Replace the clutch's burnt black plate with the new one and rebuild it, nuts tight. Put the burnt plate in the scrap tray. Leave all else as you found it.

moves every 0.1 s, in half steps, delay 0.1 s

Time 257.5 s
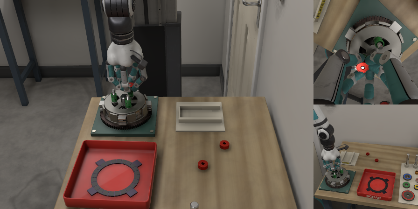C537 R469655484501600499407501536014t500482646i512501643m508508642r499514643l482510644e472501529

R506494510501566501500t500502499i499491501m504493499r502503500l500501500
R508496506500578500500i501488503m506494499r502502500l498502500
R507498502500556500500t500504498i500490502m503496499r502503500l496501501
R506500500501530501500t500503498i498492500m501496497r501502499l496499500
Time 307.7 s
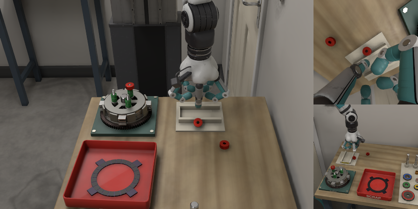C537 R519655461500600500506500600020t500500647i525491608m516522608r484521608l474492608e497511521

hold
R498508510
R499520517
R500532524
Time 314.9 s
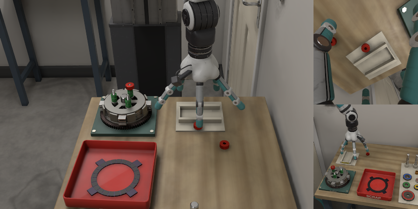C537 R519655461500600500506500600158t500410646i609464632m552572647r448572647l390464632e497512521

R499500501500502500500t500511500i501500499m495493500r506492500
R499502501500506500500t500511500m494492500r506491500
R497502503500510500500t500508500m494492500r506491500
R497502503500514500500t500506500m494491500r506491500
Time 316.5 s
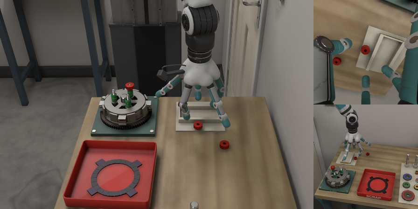C537 R519658461500600500568500573069t500449647i611464631m523532647r478531647l391465632e498514519

R497502503500534500500t500512500m493490500
R499502501500534500500t500512499m496495499r504495499
R499500501500534500500t500512499m497495499r503496499
R499502501500534500500t500511500
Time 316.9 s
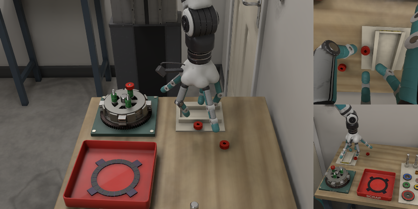C537 R519659461500600500583500555047t500462647i611464631m517523647r484523647l391465632e498514518

R497502503500534500500t500501500m499498500
R497502503500532500500t500503498i501500499m496495498r503495498l498499498
R499502501500532500500t500502500i502499498m499500500r500500501l497499497
R499502501500534500500
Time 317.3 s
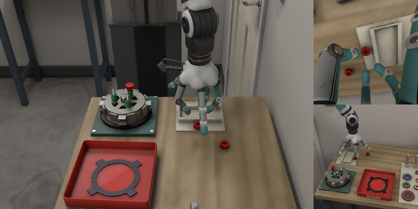C537 R519660461500600500595500532037t500469646i611464631m515520646r486520646l391465632e498515518

R500502503500534500500t500502501r499502501
R498502504500534500500m500499500r500499499
R497500503500534500500t500506497i499501501m497495498r503495497l498499498
R499500501500534500500t500502500i500500499m501500500r500501500l496499496
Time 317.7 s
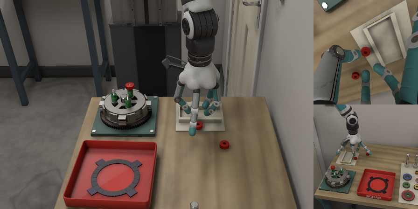C537 R519661461500600501600500503034t500473646i612463630m514519646r486519646l391465633e498515518

R499502501497532500500t500504499i500501500m499498499r502498499l497499497
R499502501497528500500t500506498i498500501m497496498r503496498l501500500
R499502501500526500500t500499501i504499496m501502501r498502501l496499496
R499502501501522499500i504498496l496499496
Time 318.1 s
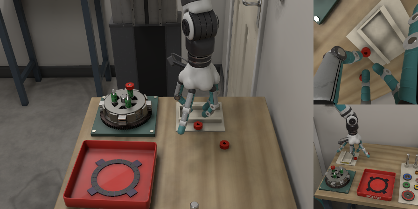C537 R519661461500600499598500482027t500478645i609465633m513517645r488517645l391465633e499516517

R497502503500518500500i504499496r497504502l493498493
R497500503500514500500i504499496
R499502501500510500500l496499496
R499502501500508500500l496499496
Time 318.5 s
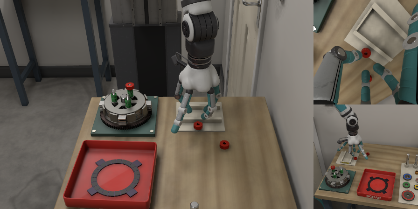C537 R519662461500600500594500466033t500475646i608465633m514520646r486520646l391465632e499516517

Ri504499496
R499500501500502500500
hold
hold
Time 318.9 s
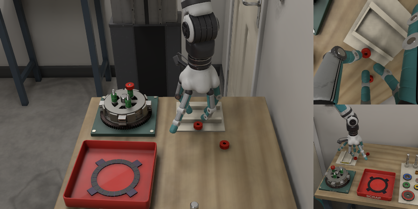C537 R519663461500600500593500463033t500475647i608465634m514520646r486520646l391465633e499517516

hold
R498514504i504498496
R498530504
R499538501
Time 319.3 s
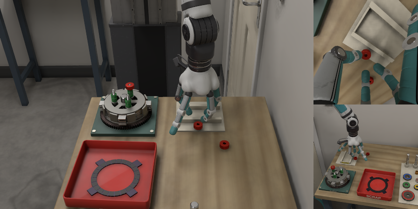C537 R519666461500600500593500463033t500475647i609465633m514520646r486520646l391465633e499519515

R499538501
R498532504i504499496
R498524504t500502500m499499500r501499500
R499512501t500505500m497496500r503497500
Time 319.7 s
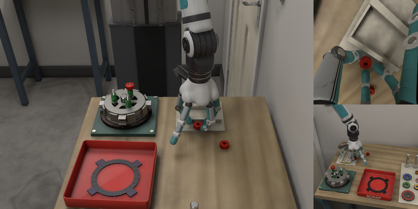C537 R519673461500600500593500463033t500475647i609464633m514520646r486520646l391465633e500523512

hold
R499496501499498499500t500505500m497496500r503496500
Rt500505500m497496500r503496500
R499498501t500505500m497496500r503496500
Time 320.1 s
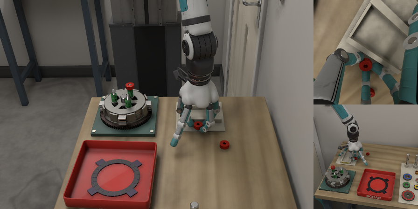C537 R519674461500600500593500464024t500480647i609465633m512516647r488516647l391465633e501525511

Rt500503498m498498498r501498498l497498497
Rt500509494i501500499m495493495r505493495l499499499
Rt500515491i498501502m492489492r508489492l502500502
Rt500516490i495501504m492489492r508488492l506502505
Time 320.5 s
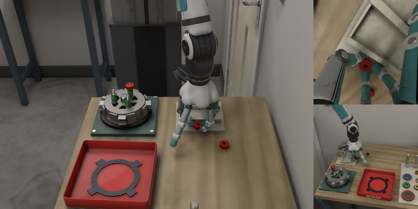C537 R519674461500600500593500464021t500482646i608465633m511515646r489516646l390464632e501525511

Rt500515492i495502504m492489493l507502506
R499494501i495502504l506502505
R499478501i495502503l505502504
R497462503i496501503r508489493
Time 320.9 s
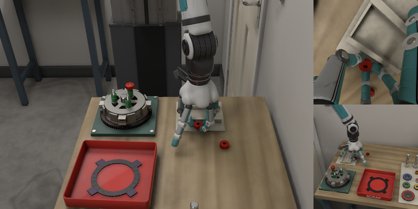C537 R519673461500600500593500464020t500482646i602467639m510515646r489515646l398467638e500523512

R493446504500498500500
R488438505500496500500i496501503
R478442506500488500500i499500501l501500501
R468450509501476501500
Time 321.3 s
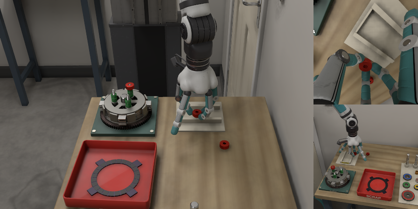C537 R518662461500600500594499467020t500482646i599468641m510515646r489515646l399467640e498517516

R461450508500468500500
R455448510500464500500
R450452513500464500500
R445462514500464500500
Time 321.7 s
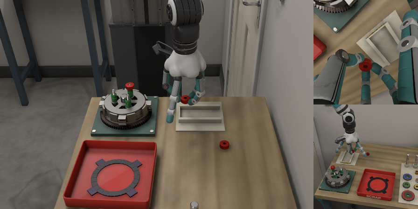C537 R507650464500600500600500495020t500482646i598468641m510515646r489515646l401468640e491506524

R440478513500462500500
R435488515500462500500
R431496516501464501500
R428498516501464501500
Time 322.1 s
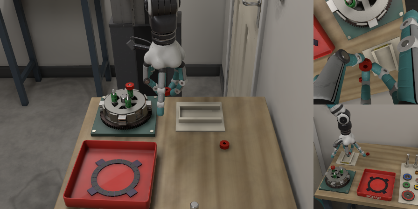C537 R494647467500600500597500523020t500482646i598468641m510515646r489515646l400468640e484503527

R428500518500464500500
R432498517499462501500
R445498514499462501500
R458500510500464500500
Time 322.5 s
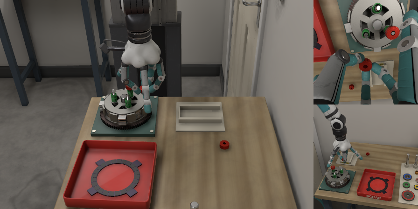C537 R479647470500600500587500550020t500482646i598468641m510515646r489515646l401468640e477501528

R467500508500464500500
R471500507500464500500
R474500507500464500500
R477502507499464501500
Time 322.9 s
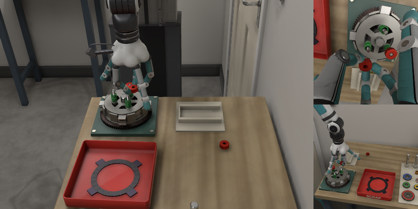C537 R473648471501600500570499572020t500482646i598468641m510515646r489515646l401468640e474501529

R478504506499468501500
R484506506500476500500
R490504504500488500500
hold
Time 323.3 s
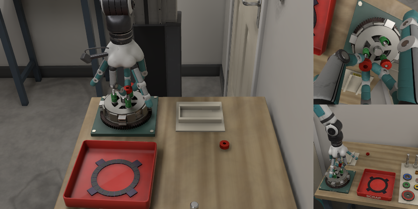C537 R470649472500600500556500583020t500482646i598468641m510515646r489515646l401468640e472501528

hold
R498498504500500500500
hold
R499500501
R499510501500494500500
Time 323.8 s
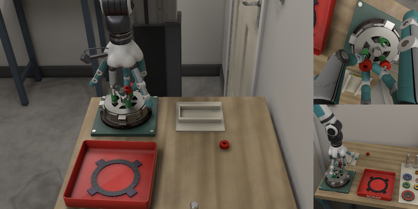C537 R470649472500600500555500583020t500482646i598468641m510515646r489515646l401468640e472501528

R497518503500488500500
R497520503500486500500
R499516501500488500500
R499508501500492500500
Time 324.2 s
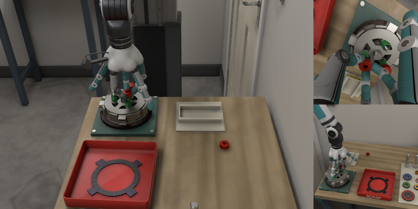C537 R470653472500600500548500588020t500482646i598468641m510514646r489515646l401468640e472504525

hold
hold
R499500501500544500500
R499500501500590500500
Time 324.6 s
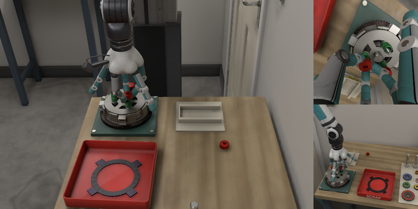C537 R470654472500600500546500589020t500482646i598468641m510514646r489515646l401468640e472504525

R497500503500604500500
R497500503499604499500
R499498501500606500500
R497498503500606500500
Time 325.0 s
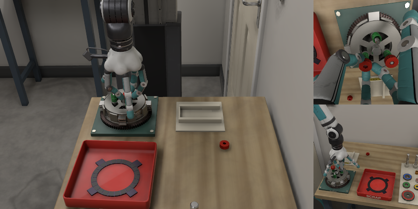C537 R470654472500600500593500536020t500482646i598468641m511514646r489516646l401468640e472504525

R497500503500604500500
R496500501500604500500
R496498501500604500500
R497498503500604500500
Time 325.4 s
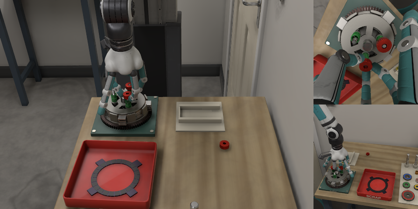C537 R470654472500600500586500449020t500483646i598468641m511515646r490516646l401468640e472504525

R497500503500604500500m490490493r506487493
R497500503500604500500
R496498501500604500500
R496498501500604500500
